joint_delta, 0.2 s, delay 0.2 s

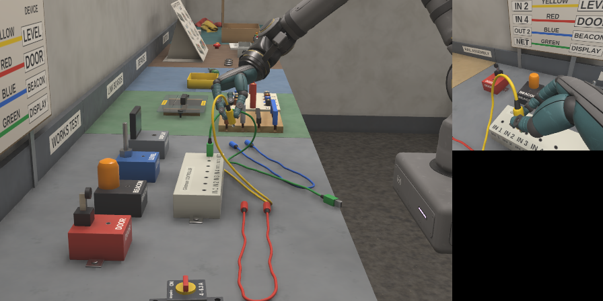R joints 51 29 23 103 -124 -55 122, 496 -65 1027, -8 69 -71, 99 10 -1, 1, tips 18 30 105, 13 50 106, 6 38 53. Torso joints 588. Base. Camera 474 1023 1290, 3 -96 -29, -100 -3 1

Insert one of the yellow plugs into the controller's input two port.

R484707551458627567427499t499527487i505474487m500500500 B500500500
